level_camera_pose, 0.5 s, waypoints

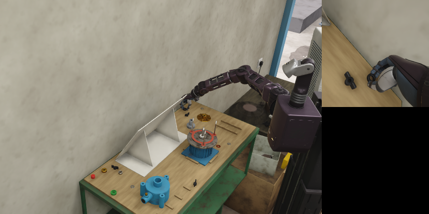R 208 1202 1856, -2 100 1, -89 -2 45, 17, tips 13 23 105, 20 54 106, 5 52 105, -9 33 51, -18 33 46. Base. Camera 1238, 2 54 84, 100 -5 0
R552801714498600501411498545017t500500500i500500500m500500500r500500500l500500500 B500500500

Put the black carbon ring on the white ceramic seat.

R555778695497600501403497524003t501512496i499493498m500494498r500501496l500501497
